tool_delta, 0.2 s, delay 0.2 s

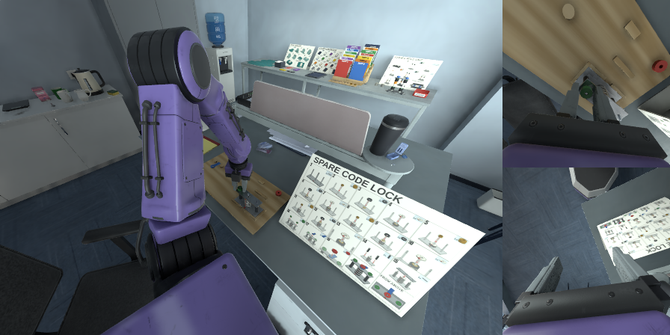R 433 165 9, 0 100 0, -56 0 83, 94. L -46 539 479, 0 100 0, 98 0 -22, 28. Base. Head 56 42. Camera 627, 0 67 74, 100 0 0

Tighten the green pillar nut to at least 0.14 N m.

R499500500 L500500500500500394500 B500500500
